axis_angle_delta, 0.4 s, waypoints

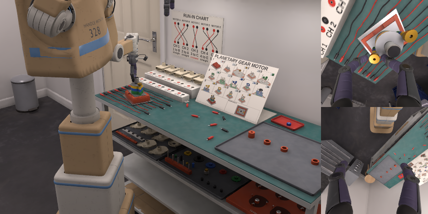R 385 -140 638, 0 0 -100, 0 100 0, 126, tips 0 -74 146, 0 74 147. L 77 640 120, 0 0 -100, 2 -100 0, 30, tips 0 24 146, 0 -23 147. Base. Camera 529 -1328 809, -14 91 -40, 99 14 -1

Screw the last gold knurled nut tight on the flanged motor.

right position: 0.0 0.0 0.0
left position: -0.1 0.1 -0.1; rotation: -0.11 0.10 -0.99 0.6; gripper: 1.6; thumb: 0.0 -0.8 -0.2; index: 0.0 1.1 -0.3
base: 0.0 0.0 0.0
